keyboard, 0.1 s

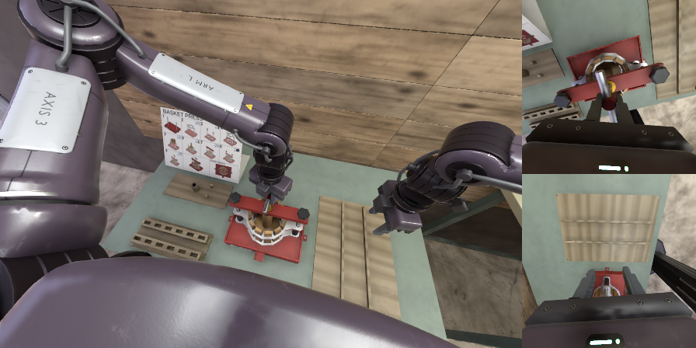R 314 489 189, 0 100 1, -15 0 -99, 50. L 24 514 275, 0 100 0, 81 0 -58, 23. Base. Camera 791, 0 82 58, 100 0 0

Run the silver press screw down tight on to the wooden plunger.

L> x23
